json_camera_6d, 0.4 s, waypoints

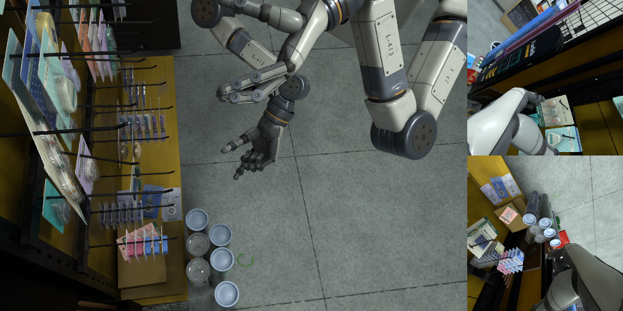R -3 19 873, -77 61 -19, 23 54 81, 72, tips 15 -12 123, 16 105 124, 6 44 74, -10 40 66, -22 39 60. L -8 -140 480, -99 1 -11, -2 -100 6, 96, tips 15 12 123, 21 -106 124, 4 -106 125, -13 -107 122, -28 -104 102. Camera 1381, 6 -43 -90
{"right": {"position": [-0.003, 0.019, 0.873], "rotation": [-0.599, -0.578, 0.555, 0.227, 0.542, 0.809], "gripper": 0.072, "thumb": [0.015, -0.012, 0.123], "index": [0.016, 0.105, 0.124], "middle": [0.006, 0.044, 0.074], "ring": [-0.010, 0.040, 0.066], "little": [-0.022, 0.039, 0.060]}, "left": {"position": [-0.008, -0.140, 0.480], "rotation": [0.112, -0.059, -0.992, -0.016, -0.998, 0.058], "gripper": 0.096, "thumb": [0.015, 0.012, 0.123], "index": [0.021, -0.106, 0.124], "middle": [0.004, -0.106, 0.125], "ring": [-0.013, -0.107, 0.122], "little": [-0.028, -0.104, 0.102]}}

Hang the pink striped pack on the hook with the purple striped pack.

{"right": {"position": [-0.025, 0.002, 0.908], "rotation": [-0.649, -0.693, 0.312, 0.077, 0.349, 0.934], "gripper": 0.072, "thumb": [0.015, -0.012, 0.123], "index": [0.016, 0.106, 0.124], "middle": [0.006, 0.043, 0.075], "ring": [-0.010, 0.040, 0.066], "little": [-0.021, 0.039, 0.059]}, "left": {"position": [-0.009, -0.139, 0.481], "rotation": [0.113, -0.059, -0.992, -0.016, -0.998, 0.058], "gripper": 0.096, "thumb": [0.015, 0.012, 0.123], "index": [0.021, -0.106, 0.124], "middle": [0.004, -0.106, 0.125], "ring": [-0.013, -0.107, 0.122], "little": [-0.028, -0.104, 0.102]}}
